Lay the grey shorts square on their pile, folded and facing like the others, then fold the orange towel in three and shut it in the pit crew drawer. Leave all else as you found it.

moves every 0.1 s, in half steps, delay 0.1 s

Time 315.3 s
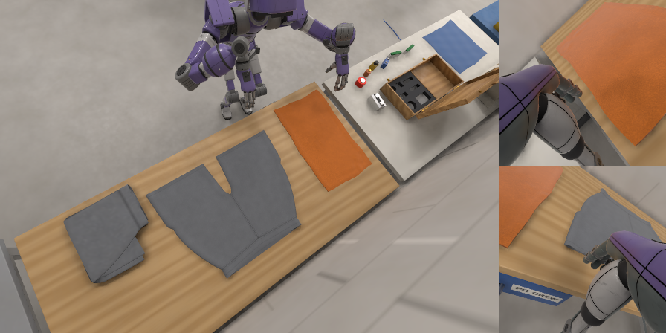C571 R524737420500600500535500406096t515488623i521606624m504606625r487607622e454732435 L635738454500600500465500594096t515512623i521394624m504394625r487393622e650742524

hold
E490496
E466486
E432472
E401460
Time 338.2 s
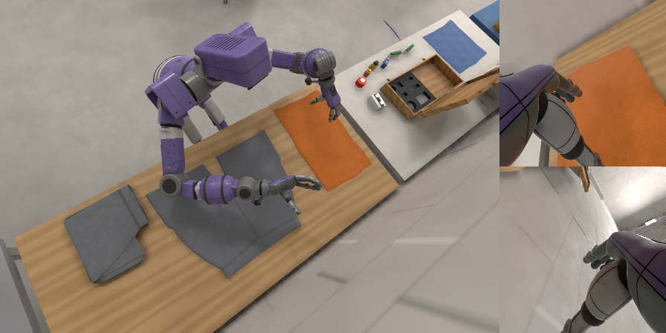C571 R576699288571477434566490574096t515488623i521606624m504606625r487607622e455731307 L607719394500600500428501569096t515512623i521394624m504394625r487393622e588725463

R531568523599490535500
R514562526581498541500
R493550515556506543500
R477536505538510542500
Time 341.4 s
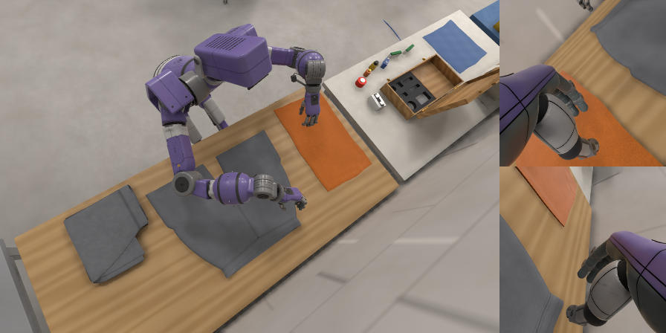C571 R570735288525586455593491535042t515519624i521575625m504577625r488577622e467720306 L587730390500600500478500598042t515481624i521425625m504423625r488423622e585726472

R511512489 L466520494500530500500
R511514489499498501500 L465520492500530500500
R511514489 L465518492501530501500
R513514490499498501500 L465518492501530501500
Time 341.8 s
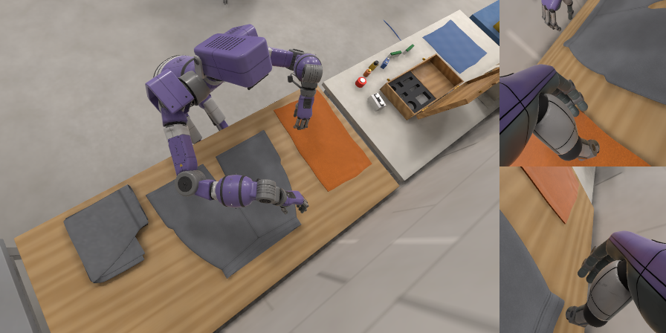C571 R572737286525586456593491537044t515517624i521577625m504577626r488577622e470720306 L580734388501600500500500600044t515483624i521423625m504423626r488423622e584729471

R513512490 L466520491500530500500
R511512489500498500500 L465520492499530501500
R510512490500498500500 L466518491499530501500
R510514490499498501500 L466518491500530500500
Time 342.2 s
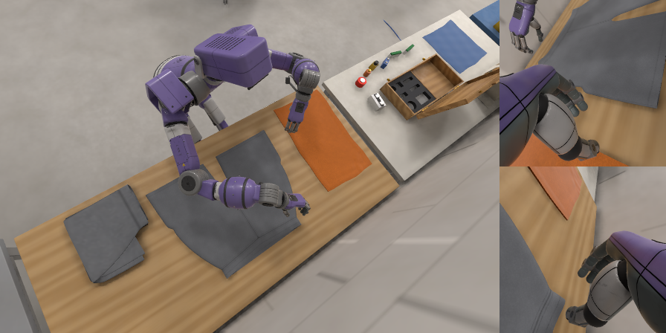C571 R575740283525586456592492538044t515517624i521577625m504577626r488577622e472721307 L572738386500600500523500597044t515483624i521423625m504423626r488423622e583733469

R511514489499498501500 L466518491501528501500
R511512489 L468518492501528501500
R510512490500498500500 L468518492500528500500
R510512490499496501500 L468518492500528500500
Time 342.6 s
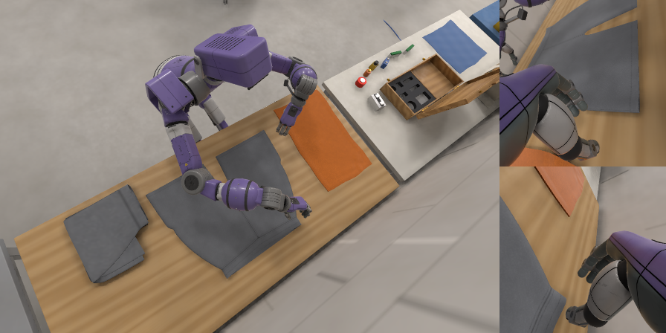C571 R577743281525586456592493540044t515517624i521577625m504577626r488577622e475721308 L565742384500600500544500590044t515483624i521423625m504423626r488423622e583736464

R510510490 L469516494500526500500
R511510492 L472516494500526500500
R510510490501498501500 L472514494500524500500
R509510492 L473514493500522500500
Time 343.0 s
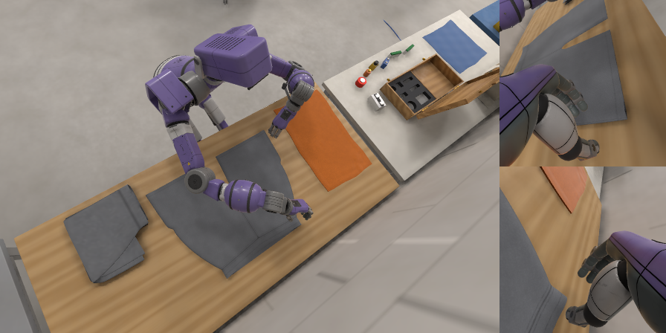C571 R579746279526586456591494541044t515517624i521577625m504577626r488577622e478721310 L558746383500600500561500579044t515483624i521423625m504423626r488423622e582739460

R510510493 L473514493500522500500
R509510492499500501500 L475514494500522500500
R507508493499498501500 L477512494500520500500
R507508493 L479512495500518500500
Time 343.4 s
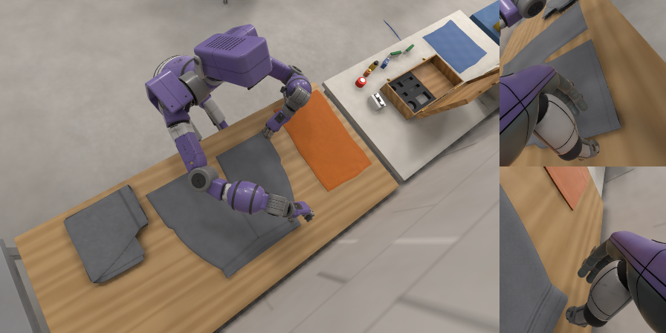C571 R581748277525587457591495542044t515517624i521577625m504577626r488577622e481720311 L552749381500600500573500568044t515483624i521423625m504423626r488423622e581741455

R507508493 L479512495501518501500
R506506494 L482510495501516501500
L489506497499510501500
hold
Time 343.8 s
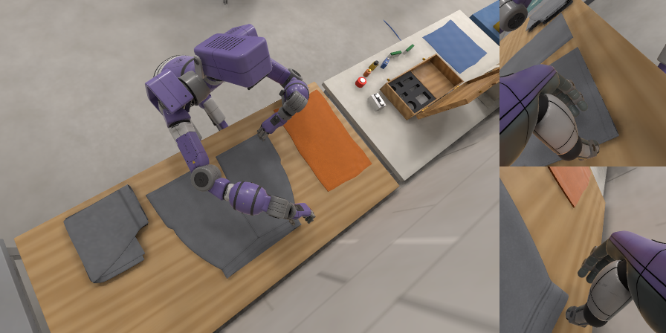C571 R583750276525587457590495543044t515517624i521577625m504577626r488577622e483720312 L548751380500600501582500558044t515483624i521423625m504423626r488423622e581743451

hold
hold
hold
R500502500500498500500 Le513478510
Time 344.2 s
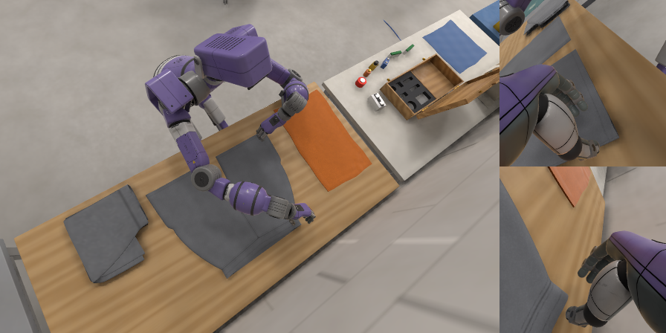C571 R583750276525587457590495543044t515517624i521577625m504577626r488577622e483720312 L547751380500600500583500556044t515483624i521423625m504423626r488423622e580743451

Le525454523
Le528442526
Le525442523
Le522442520
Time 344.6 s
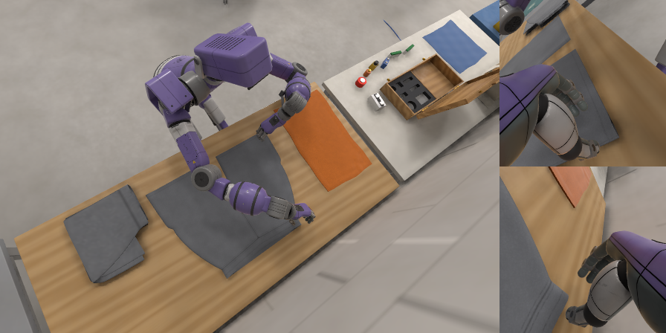C571 R583750276526587457590495544044t515517624i521577625m504577626r488577622e484720312 L547751380500600500583500556044t515483624i521423625m504423626r488423622e586732456

Le518442519
Le514452514
R500500500
hold
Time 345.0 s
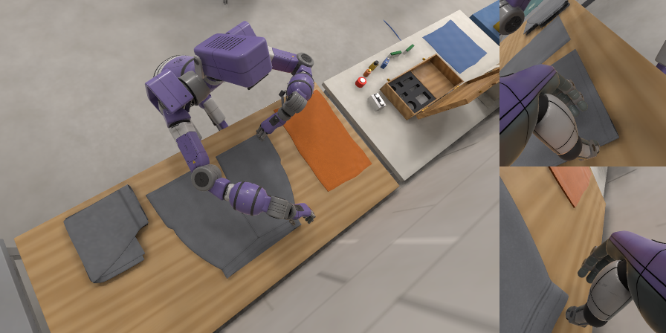C571 R583750276526587457590495544044t515517624i521577625m504577626r488577622e484720312 L547752380500600500583500556044t515483624i521423625m504423626r488423622e589723459

hold
hold
R499506499 L500504500
R496512499500498500500 L499510499
R494518497500496500500 L497516497
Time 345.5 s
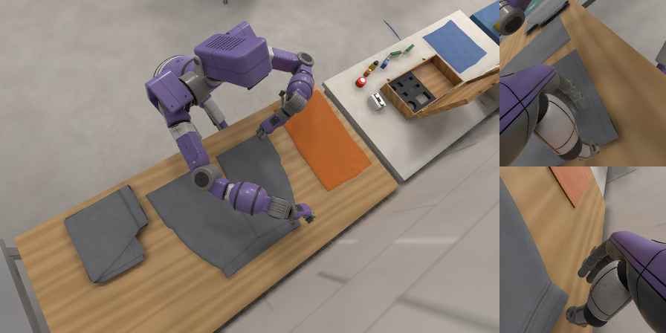C571 R583750276526587457590495544044t515517624i521577625m504577626r488577622e484720312 L547752380500600500583500556044t515483624i521423625m504423626r488423622e589723459

R494520497500494500500 L494518497
R494520497500494500500 L494518497
R496520499500494500500 L496518499
R493520498 L497518497
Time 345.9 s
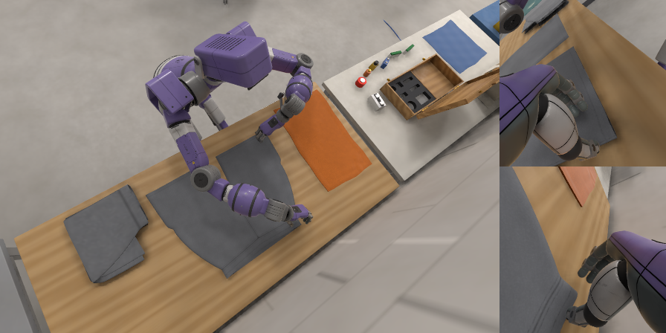C571 R582755275528587458588495548044t515517624i521577625m504577626r488577622e483723312 L546756379499600500583500556044t515483624i521423625m504423626r488423622e588725459

R493520498500496500500 L497516497
R494518497500494500500 L496514499
R496514499 L497512497
R497508500 L499508499
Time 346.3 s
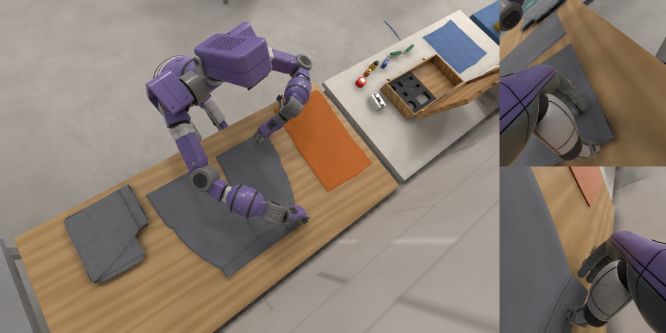C571 R581758275529586459586495550044t515517624i521577625m504577626r488577622e482724312 L546759379499600500583500556044t515483624i521423625m504423626r488423622e588727459

hold
hold
R500504500 L500504500
R501508499 L500508500m500500499
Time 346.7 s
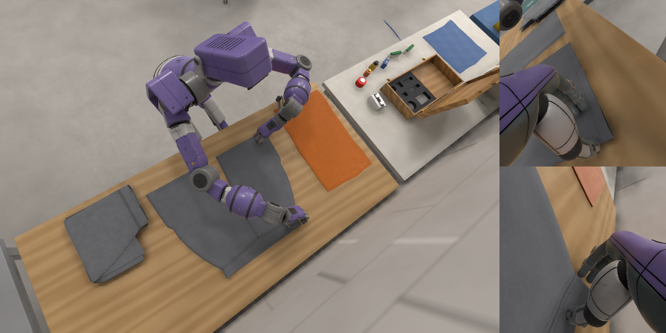C571 R580759275529587459586495551044t515517624i521577625m504577626r488577622e482725313 L546760379500600500583500556044t515483624i521423625m504424626r488423622e588727459

hold
R500504500
Li500500501m500500501
hold
Rt501503500i500498500m500496499r500497500 Lt500497500i500501501m500501501r500503500
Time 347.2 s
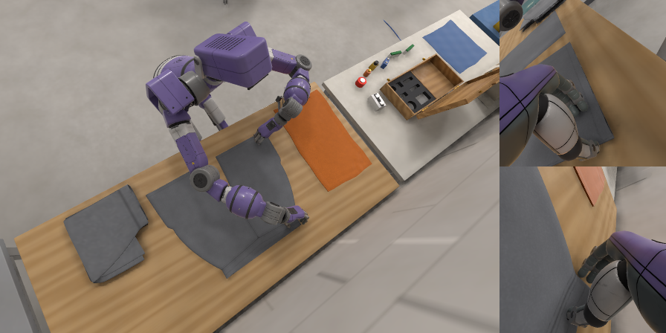C571 R580760275529587459586495551044t514517624i521577625m504577626r488577622e482725313 L545760379499600499583501556044t515483624i521424625m504424625r488423622e588727459

Rt501505500i500496500m500494499r500495500 Lt500495500i500505500m500504500r500505500
Rr500495500 Lm500505500r500505500
Ri500496500m500496500r500495500 Lt500496500i500506500m500505500r500505500
Rt501504500i500496500m500496500r500495500 Lt500496500i500506500m500505500r500505500
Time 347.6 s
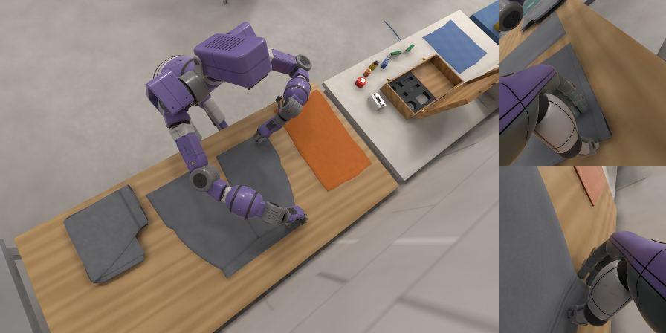C571 R580760275529587459586495551038t514520624i521573625m504571625r488572622e482725313 L545760379499600499583501556037t515479624i521427625m504427625r488428622e588727459

Rt501504500m500496500r500495500 Li500506500m500505500r500505500
Rt501505500i500496500m500496500r500495500 Lt500496500i500506500m500505500r500505500
Rt501505500i500496500m500496500r500495500 Lt500496500i500507500m500505500r500505500
Rt501506500i500496500m500496500r500495500 Lt500496500i500502499m500505500r500505500
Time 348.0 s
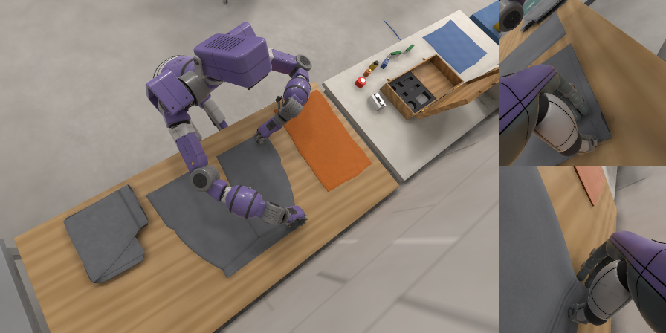C571 R580760275529587459586495551032t514521624i521569625m504567625r488566622e482725313 L545760378499600499583501556028t515475624i521430626m504432625r488434622e588727459

Rt501506500i500496500m500496500r500495500 Lt500496500m500505500r500505500
Rt501506500i500496500m500496500r500495500 Lt500496500m500505500r500505500
Rt501506500i500496500m500496500r500495500 Lt500496500m500505500r500505500
Rt501507500i500495500m500495500r500495500 Lt500496500i500499500m500505500r500505500
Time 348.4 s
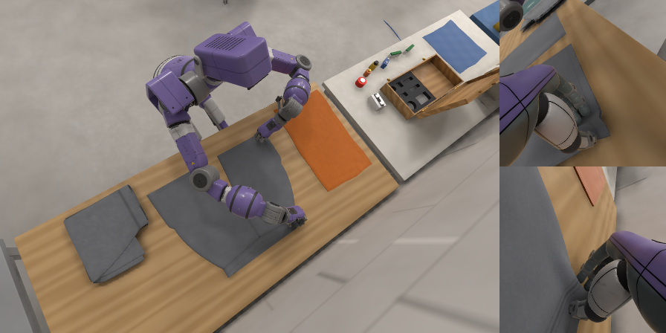C571 R580760275529587459586495551023t514525625i521565625m504562625r488559622e482725313 L545760379499600499583501556021t515471624i521432625m504437625r488440622e588727459

Rt501507499i500495500m500495500r500495500 Lt500495500m500499500r500505500
Rt501508499i500495500m500495500r500494500 Lt500495500m500499500r500505500
Rt501507500i500494500m500495500r500494500 Lt500495500r500505500
Ri500494500m500495500r500494500 Lt500495500i500498501r500506500
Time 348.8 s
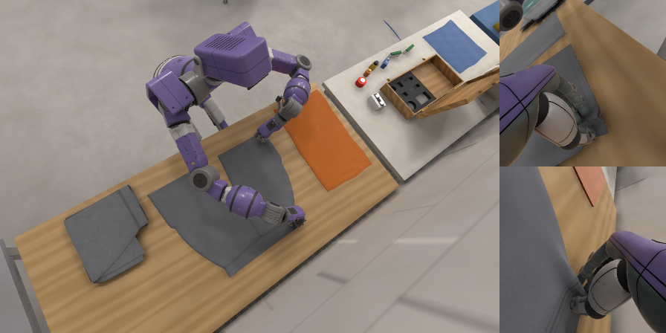C571 R580760275529586459586495551013t515531625i521561626m504556625r488553622e482725313 L546760379499600499583501556016t515466625i521432625m504438625r487446622e588727459

Rt500506500i500493500m500495500r500495500 Lt500494499r500506499
Rt500508499i500492499m500495500 Lt500494499r500506499
Rt500509499i500491499m500494500 Lt500494500
Rt500504499i500490498m500494499
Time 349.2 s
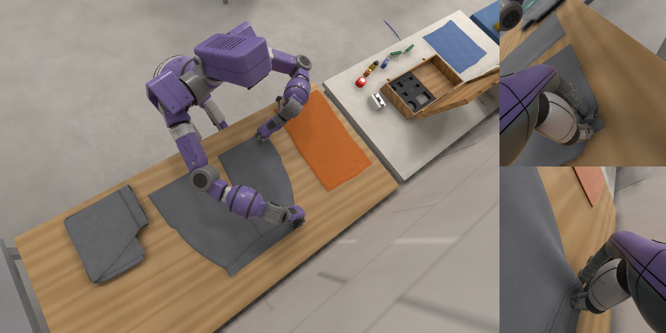C571 R580760275529586459586495551006t515534626i521557627m504552626r488547622e482725313 L546760379499600499583501556011t515461624i521432625m504438625r487451622e588727459

Ri500490497 Lt500495500
Rt501512497 Lt500494499
Rt502517496i499491497m501495497
Rt502520495i499490497m501494497 Lt501495498i500503500m500501500r501488499
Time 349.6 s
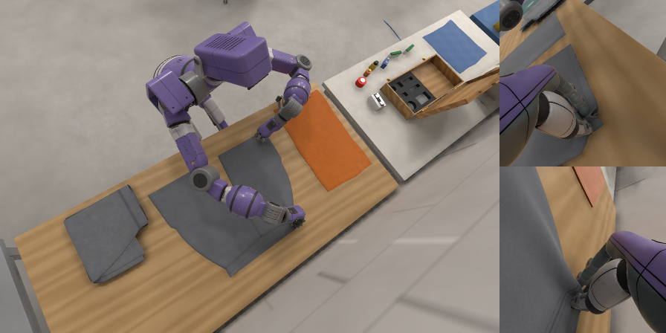C571 R580760275529586459586495551004t514533626i521554627m504551627r488547622e482725313 L546760379499600499583501556007t514457625i521431625m504437625r487452622e588727459

Lt501492497i500505499m500503499
Rt502519494 Lt502490496i500507499
Ri499490496 Lm500503499
Li500505499
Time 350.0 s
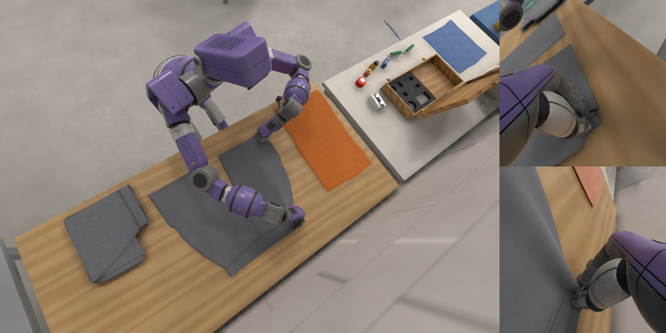C571 R580760275529586459586495551003t514534626i521553626m504551627r488547622e482725313 L545760379499600499583501556003t515453623i521433625m504438625r488441621e588727459

Rt502524492i499487495m500491495 Lt502488495i500508498m500504499
Rt504535485i499482492m501488493 Lt503478489i500513496m501507497
Rt505541481i498479490m501486492 Lt504473485i500517494m501509496
hold
hold
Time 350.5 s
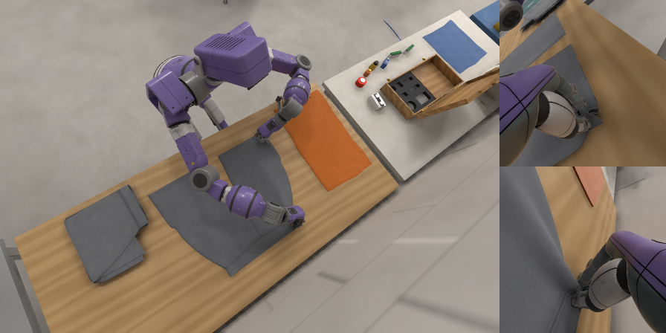C571 R580760275529586459586495551002t515535626i521553626m506551627r488547622e482725313 L545760379499600499583501556000t515452623i521435625m504438625r488440621e588727459

Li499515495
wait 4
R499502499 L500492500
R499496499e499490496 L497476500
R499488499 L494464497
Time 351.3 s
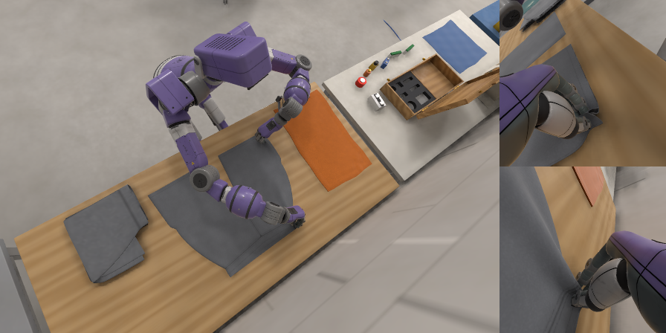C571 R580759275529587459586495551002t515535626i522553626m504552627r488547622e481724312 L545759379499600500583501556000t516451623i521436625m504438625r488440621e588727458

R497482497t504536484i497480491m501487493 L493458496
R497482497t503528489i497484493m501489494 L493456496
R497480497t502522492i498488495m500491495 L492452494
R496480496 L489450491e509474475
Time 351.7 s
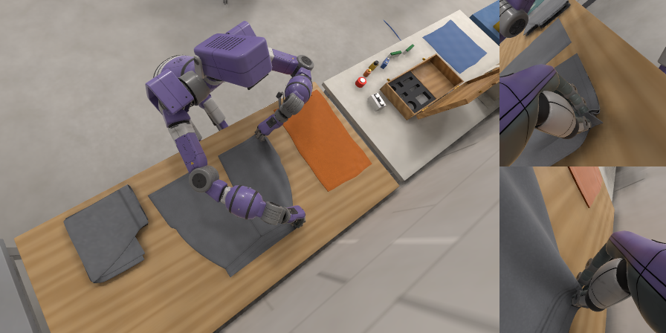C571 R580756275529587459586495551002t515535626i520553626m505552627r488547622e481723312 L544751378500600500583500556000t516451623i521436625m504438625r488440621e589724455

R496478496500498500500 L486450488
R493478496 L482448487
R493478496500498500500 L480446486
R492478494 L476446484
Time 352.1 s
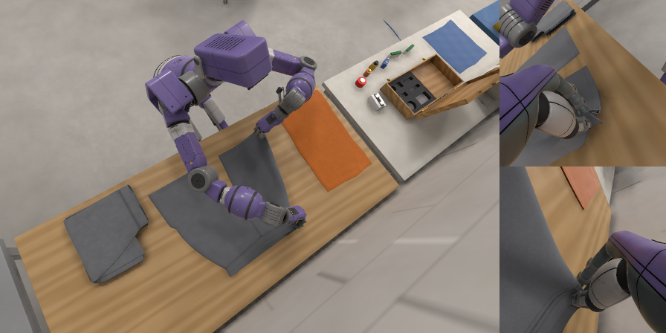C571 R578752274529587459586495552003t515535626i521553626m503552627r488547622e480721311 L541740376500600500583500556000t516451623i521436625m504438625r488440621e591719449

R490478493501498499500 L473448481
R489478491 L471448478
R489480491500498497500 L471450478
R490480493 L468452478501500499500
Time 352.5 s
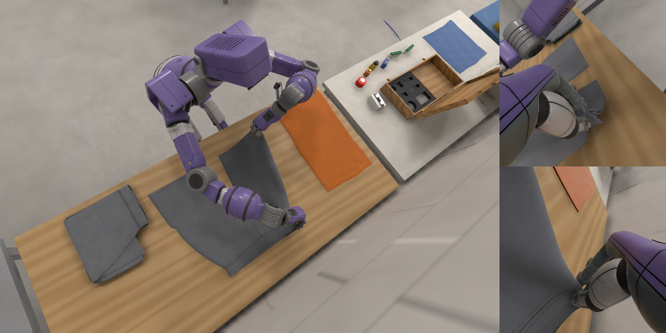C571 R576747272530587460585494553003t515535626i521553626m503552627r488547622e479719310 L536728371500600500583500556000t516451623i521436625m504438625r488440621e591714439

R490480493 L468456478503500497500
R489480491 L468458478504500496500
R487482493500498500500 L466462477503500494500
R487482493 L465464475501500496500
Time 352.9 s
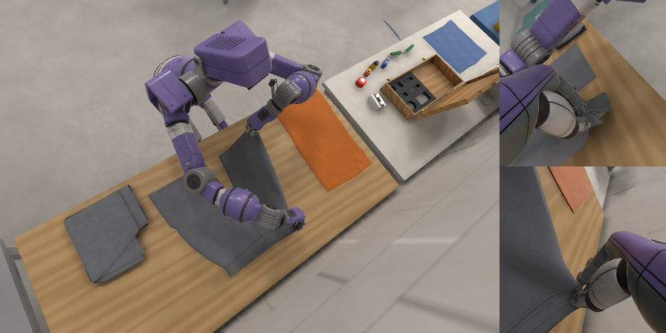C571 R574743271531586460584494553003t515535626i521553626m503552627r488547622e477718309 L529718367502600502583497556000t516451623i521436625m504438625r488440621e589706427

R490484493 L466466477501500496500e485458459
R490486493501500499500 L468470478501500496500e484458463
R490488493 L471474478501500496500e479470459
R490490493 L473478481e482476467
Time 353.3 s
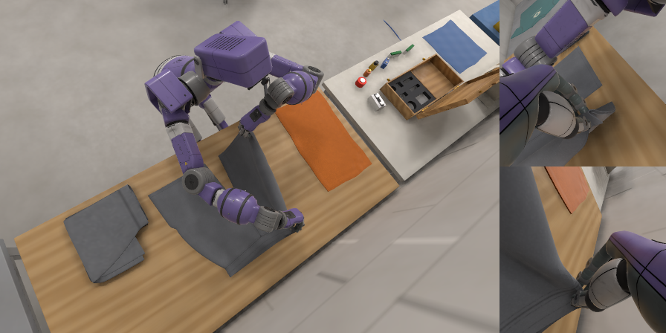C571 R571739269532586461584493554003t515535626i521553626m503552627r488547622e476716307 L521710361506600504582493556000t516451623i521436625m504438625r488440621e585696414

R492490494 L476482484501500499500e482480470
L485488490e490486484
Le496496493
Re499498499
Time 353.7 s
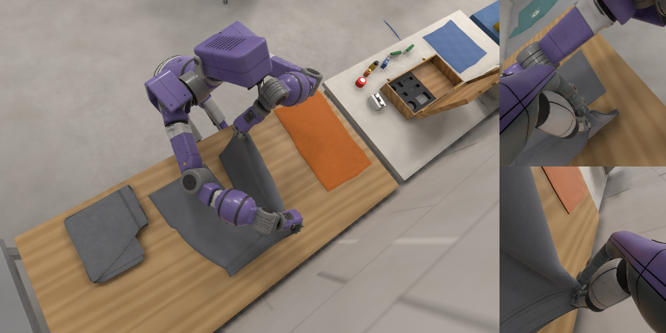C571 R570737268532586461584493554003t515535626i521553626m503552627r488547622e475716307 L517707358507600505582491556000t516451623i521436625m504438625r488440621e582693410

hold
hold
hold
hold
